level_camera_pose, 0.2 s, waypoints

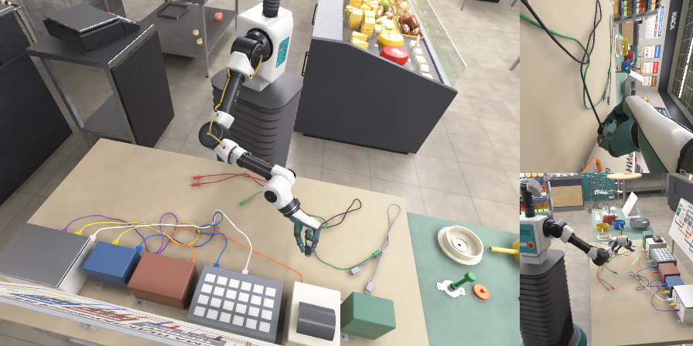R 212 839 415, 6 71 -70, 100 0 9, 6, tips 15 32 124, 15 62 126, 6 45 63, -10 43 56, -22 41 51. Base. Camera 910, 5 75 66, 100 -7 0
R553710354506571430600500509006t500500500i500500500m500500500r500500500l500500500 B500500500

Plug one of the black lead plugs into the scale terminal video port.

R541711347499571430600500499000t501514495i502485495
